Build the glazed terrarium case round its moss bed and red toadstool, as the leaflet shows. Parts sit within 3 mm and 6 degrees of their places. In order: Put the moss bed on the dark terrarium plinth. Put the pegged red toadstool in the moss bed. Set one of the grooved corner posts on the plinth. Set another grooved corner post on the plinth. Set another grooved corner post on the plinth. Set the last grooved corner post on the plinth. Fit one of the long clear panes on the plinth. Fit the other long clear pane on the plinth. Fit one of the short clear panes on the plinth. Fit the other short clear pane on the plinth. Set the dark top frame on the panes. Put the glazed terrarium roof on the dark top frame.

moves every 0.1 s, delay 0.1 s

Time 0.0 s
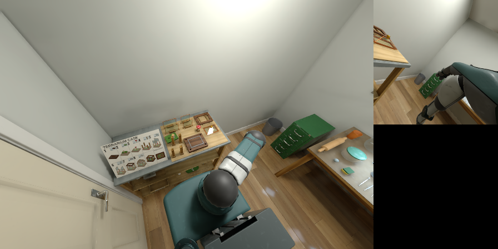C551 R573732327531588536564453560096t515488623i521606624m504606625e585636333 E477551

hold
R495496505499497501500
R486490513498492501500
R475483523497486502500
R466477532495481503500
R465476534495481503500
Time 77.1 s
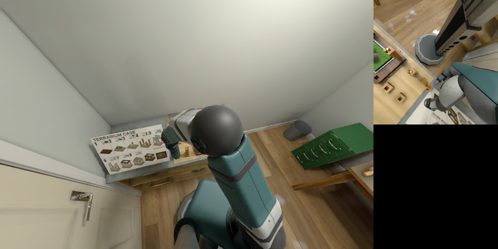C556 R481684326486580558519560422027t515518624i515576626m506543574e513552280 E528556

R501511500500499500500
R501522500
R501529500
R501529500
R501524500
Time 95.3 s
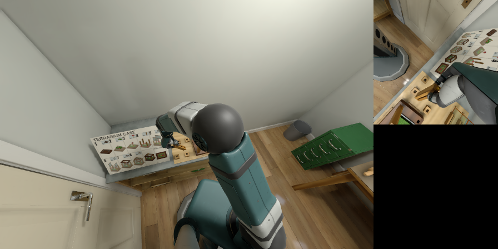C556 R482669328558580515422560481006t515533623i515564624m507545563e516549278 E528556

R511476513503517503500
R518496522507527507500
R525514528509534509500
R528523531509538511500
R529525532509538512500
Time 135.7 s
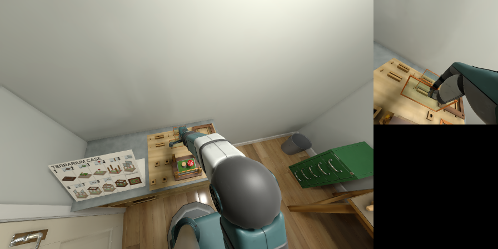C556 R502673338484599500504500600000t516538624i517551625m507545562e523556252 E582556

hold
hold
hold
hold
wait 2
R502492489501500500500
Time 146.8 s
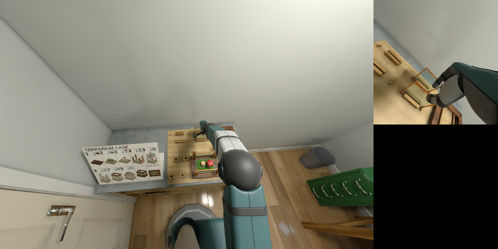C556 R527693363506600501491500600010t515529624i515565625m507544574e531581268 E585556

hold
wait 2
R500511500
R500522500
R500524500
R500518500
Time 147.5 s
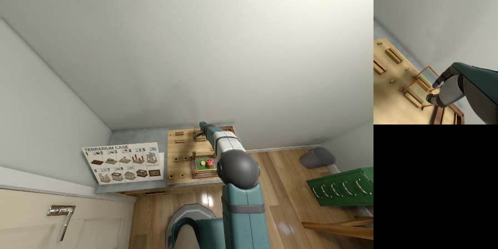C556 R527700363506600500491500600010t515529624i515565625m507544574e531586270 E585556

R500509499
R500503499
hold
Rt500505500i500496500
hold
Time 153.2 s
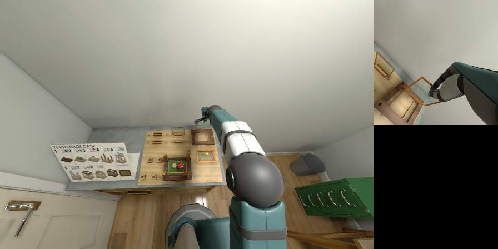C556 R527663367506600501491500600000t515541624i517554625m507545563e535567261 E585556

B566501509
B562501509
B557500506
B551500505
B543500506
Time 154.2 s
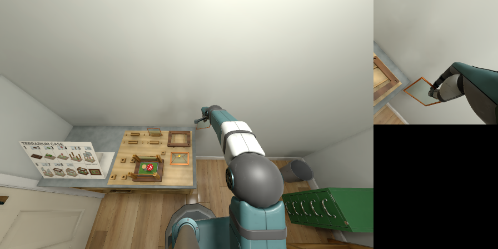C556 R527663367506600501491500600000t515541624i517554625m507545563e531567261 E585556

B506500509
Rt502510496i501491497 B511500518
B517501527
R500500500 B521501535
B526501542
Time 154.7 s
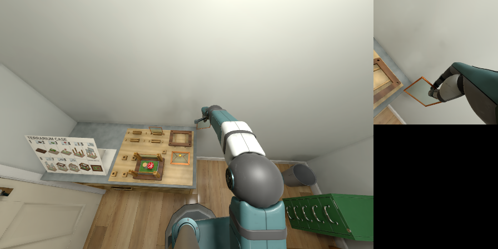C556 R527663367506600501491500600000t515541624i516554625m507545563e532567261 E585556

B530501548
B535502556
R500499499 B538502562
B541503566
R499500500 B544503570
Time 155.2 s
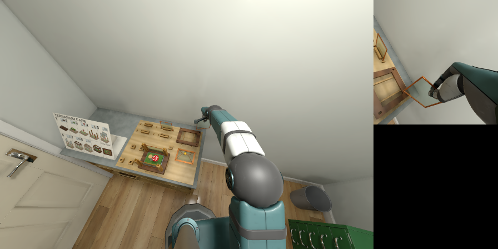C556 R527663367506600501491500600000t515541624i516554625m507545563e532567261 E585556

B546503575
B548504577
B550504581
B552504582
B552504584
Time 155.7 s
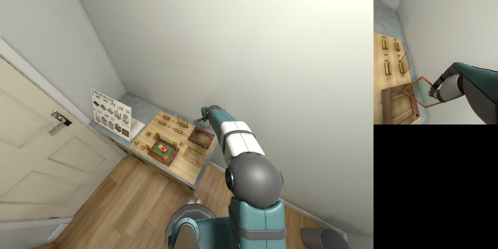C556 R527663367506600501491500600000t515541624i516554625m507545563e532567262 E585556

B552505585
B552505584
B552504581
B550504578
B547504577
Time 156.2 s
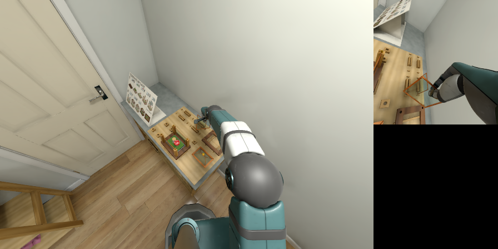C556 R527663367506600501491500600000t515541624i516554625m507545563e532567261 E585556

B546504574
B543504568
B540503563
B536503557
B533502552
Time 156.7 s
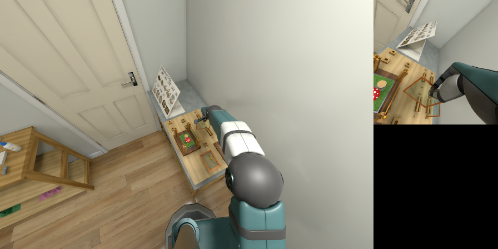C556 R527663367506600501491500600000t515541624i516554625m507545563e531567261 E585556

B529502545
R501499500 B525502538
B520502530
B514501522
B509501515
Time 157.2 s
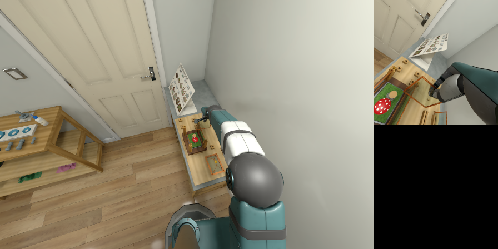C556 R527663367506600501491500600000t515541624i516554625m507545563e531567261 E585556

R501500499i502489496 B505501509
hold
hold
hold
R498499501 B500500500
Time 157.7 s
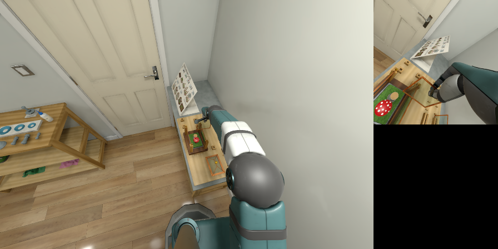C556 R528663367506600501491500600000t515541624i517554625m507545563e532567261 E585556

R489498506501498500500
R478498512502496500500
R466496518502495500500
R462497521502494500500
R471503516502495500500
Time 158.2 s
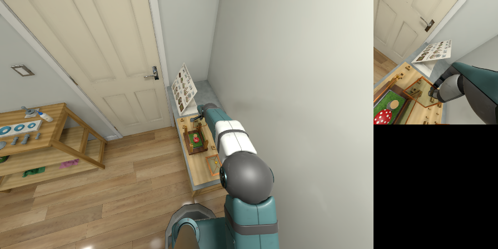C556 R517662373506600503485498599000t516541624i517554625m507545563e527573264 E585556

R485510508
R494508502
hold
R499500500501500500500
hold
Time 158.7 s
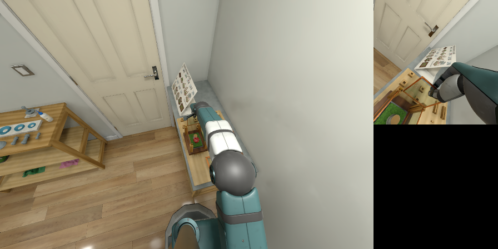C556 R511665376506600505482496598000t516541624i517554625m507545563e525576266 E585556

hold
hold
R500499499
hold
hold
hold
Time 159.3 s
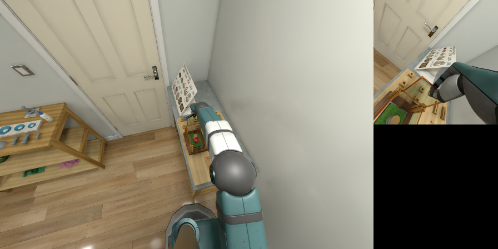C556 R511665376506600505482496598000t516541624i517554625m507545563e525576266 E585556

R499500499502500500500
R498500499504500501500
R498501499
R499502499502500500500
R500504499
R500504500
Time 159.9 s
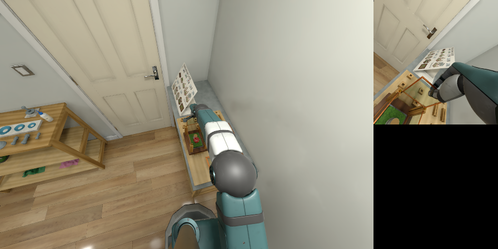C556 R510665376505599509482492598000t516541624i517554625m507545563e525575265 E585556

R500504500
R500504500
R500504499
R500504499
R500504499
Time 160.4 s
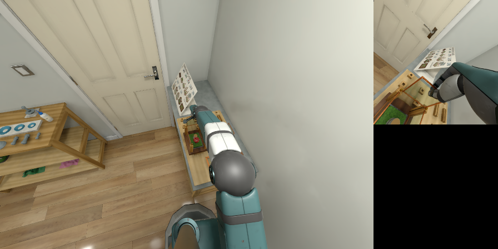C556 R510668376505599510482492598000t516541624i517554625m507545563e525576266 E585556

R500503500
R500503500
R500503500
R500503500
R500502500
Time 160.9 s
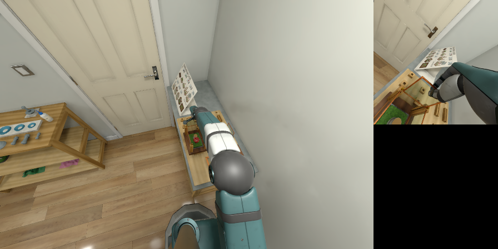C556 R510670376505599510482492598000t516541624i517554625m507545563e524577266 E585556

hold
hold
R500500499
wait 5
R500499500
hold
hold
hold
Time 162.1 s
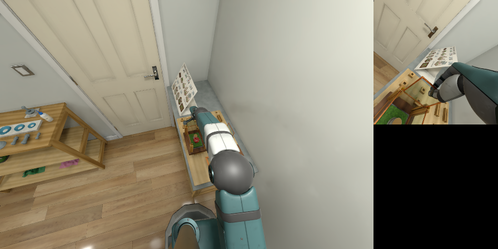C556 R510670376505599510482492598000t516541624i517554625m507545563e524578266 E585556

R500503500t501509497
R501508500
R501513500
R500518500
R500522500500501501500
R500524500
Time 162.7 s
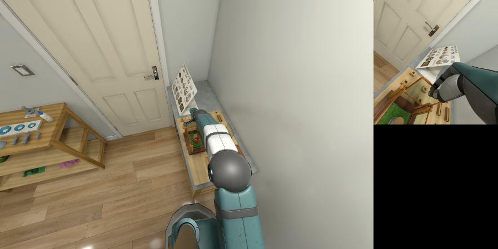C556 R510677376505599509482492598000t515541624i517554625m507545563e524582269 E585556

R501525499
R500525499
R500523500
R500521500
R500517500
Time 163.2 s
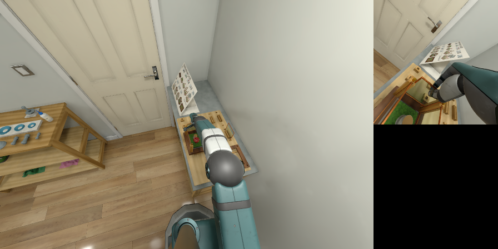C556 R510690376505599509483492598000t515541624i517554625m507545563e524591271 E585556

R500512499
R500509499
R500506500
R500503500
hold
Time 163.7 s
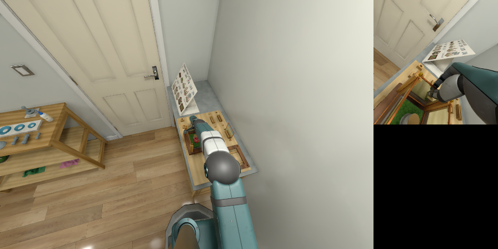C556 R510696376505599509483492598000t515541624i517554625m507545563e524594272 E585556

hold
hold
hold
Rt501505498i501495498
Rt499500500i500499500
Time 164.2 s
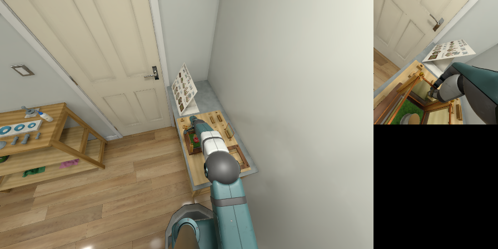C556 R510696376505599509483491598000t515540624i517554625m507545563e524594272 E585556

Rt500498500i500502500
Rt500496500i499504500
Rt500491500i499509500m500500502
Rt500490500i498510500m500500504
Rt500493500i499507500m500499504
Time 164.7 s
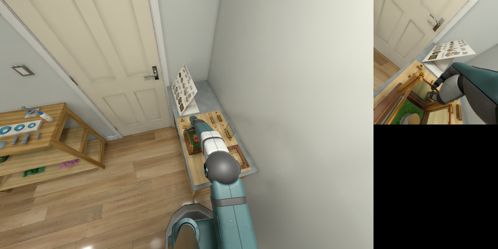C556 R510695376505599509483491598008t515531624i515563625m507545566e524594272 E585556

Rm499499507
hold
Rm499501504
Rm500500502
Rm500500502
hold
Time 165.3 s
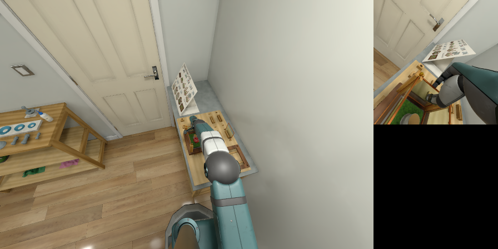C556 R510696376505599509483491598010t515529624i515565625m506544573e524594272 E585556

Rm500500502
hold
R500498500
R500494500
R500487499
R501478499
R499473499498501501500
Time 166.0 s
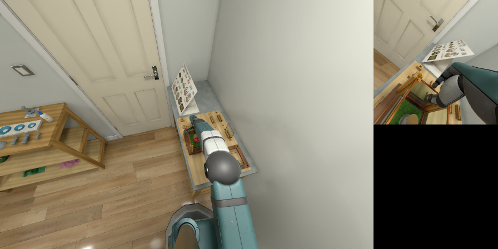C556 R510692376505599510483491598010t515529624i515565625m506544574e524590271 E585556

R497475499497503502500
R496482500497503503500
hold
hold
hold
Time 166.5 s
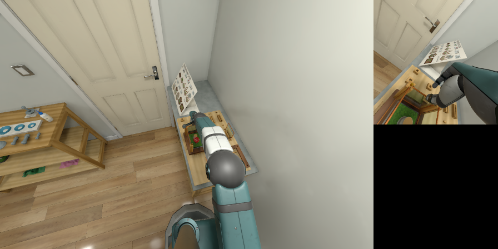C556 R509683376502600506486494599010t515529624i515565625m506544574e524586270 E585556

hold
hold
B498500496
B494500489
B488500481
B483500473
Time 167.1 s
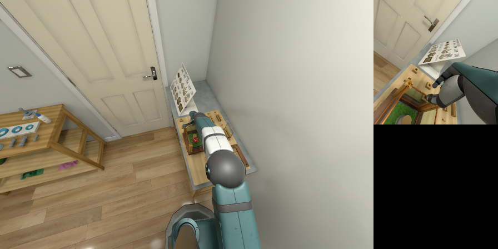C556 R509683376502600506486494599010t515529624i515565625m506544574e524586270 E585556

R500499499 B479501466
B475501459
R502500500 B471501453
B467502447
R500500500 B464502440
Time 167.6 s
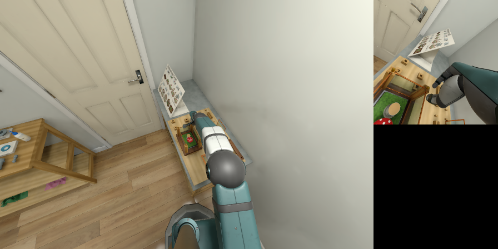C556 R510683376502600506486494599010t515529624i515565625m506544574e524586270 E585556

B461502435
B458503430
R500500500500500500500 B455503425
R501500500 B453503422
B451504420
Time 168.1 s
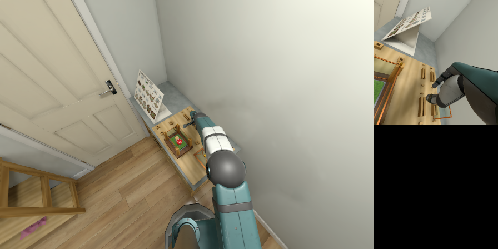C556 R510683376502600506486494599010t515529624i515565625m506544574e524586270 E585556

B450504417
B449504416
B449504417
B449504415
B450504417
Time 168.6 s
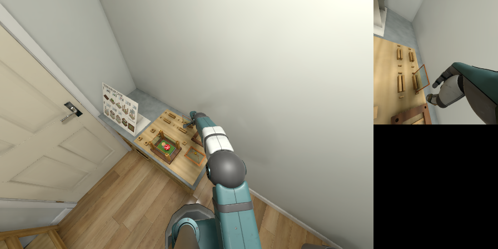C556 R510683376502600506486494599010t515529624i515565625m506544574e524586270 E585556

B451504418
B452504421
B453504424
B456504428
B459503433
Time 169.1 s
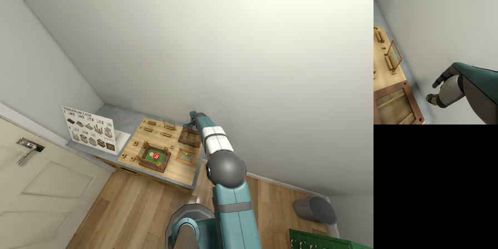C556 R510683376502600506486494599010t515529624i515565625m506544574e524586270 E585556

B462503439
B465503443
B469502449
R500499500 B472502457
B477502463
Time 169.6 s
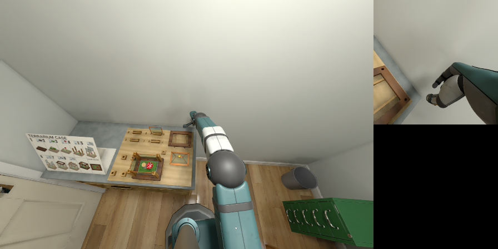C556 R510683376502600506486494599010t515529624i515565625m506544574e524586270 E585556

B481502470
R500500499 B486501478
B491501486
R499500500 B496501492
B496501496
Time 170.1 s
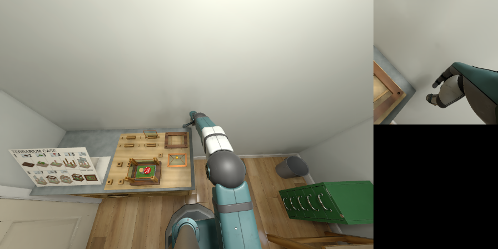C556 R509683376502600506486494599010t515529624i515565625m506544574e524586270 E585556

B489501497
B478501498
B466501501
B456501505
B448500505
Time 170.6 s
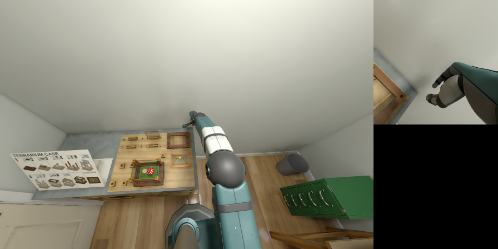C556 R509683376502600506486494599010t515529624i515565625m506544574e523586270 E585556

B442500506
B437499505
B433499504
B432499503
B433499501
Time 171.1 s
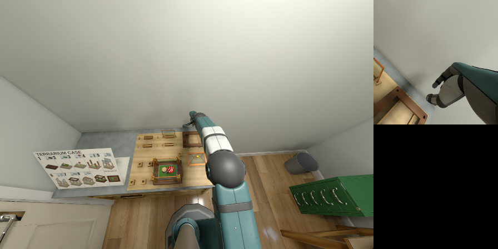C556 R509683376502600506486494599010t515529624i515565625m506544574e524586270 E585556

B436499500
B441499500
B447499500
B455499499
B465499498
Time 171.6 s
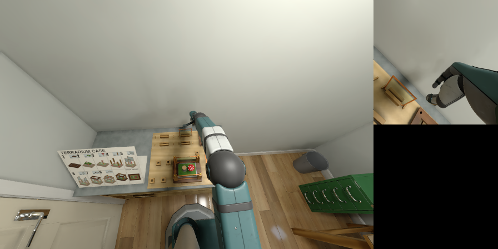C556 R510683376502600506486494599010t515529624i515565625m506544574e525586270 E585556

B476499498
B487499498
hold
hold
hold
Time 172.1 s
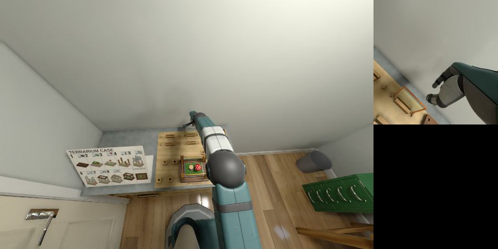C556 R509683376502600506486494599010t515529624i515565625m506544574e524586270 E585556

hold
hold
hold
hold
R496510497497503502500 B500500500
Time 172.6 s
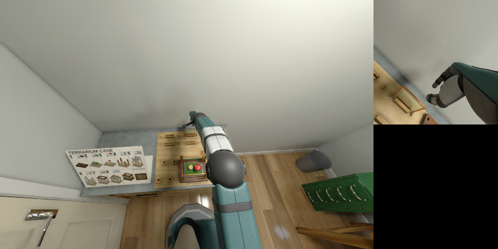C556 R509683376502600505487495599010t515529624i515565625m506544574e524586270 E585556

R492520494495505504500
R492524494496505504500
R495521496497503503500
R498512498
R499504499
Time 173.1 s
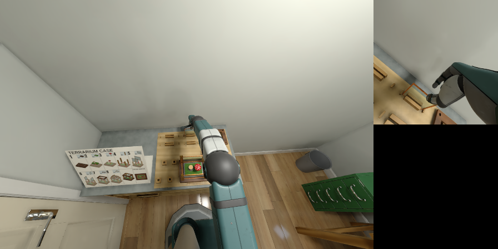C556 R506693373497600499493501600010t515529624i515565625m506544574e523592272 E585556

hold
hold
hold
R500511499
R500522499
R500524500
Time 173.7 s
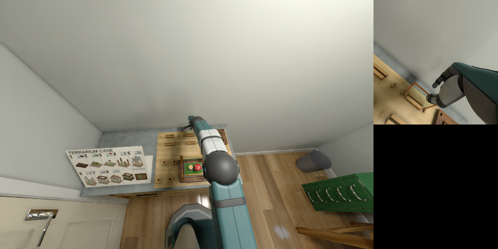C556 R506696373497600499493501600010t515529624i515565625m506544574e522595273 E585556

R500518501
R500510500
hold
R500500499
Rt500504500i500496500
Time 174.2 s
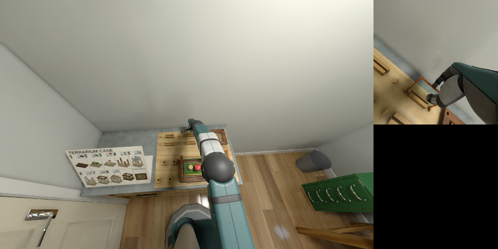C556 R506702373497600499493500600010t515529624i515565625m506544574e522599273 E585556

hold
Rt500504500i500495500
Rt500504500i501495500
Ri501495500
Rt500503500i501495500
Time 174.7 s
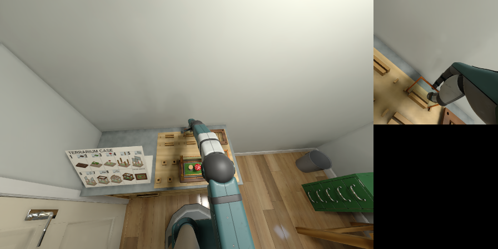C556 R506702373497600499493500600001t515535624i516558626m506544574e522599273 E585556

Rt500504500i500495500
Ri500495500
Rt500504500i501495500
Rt500504500
Rt500502499i501496498
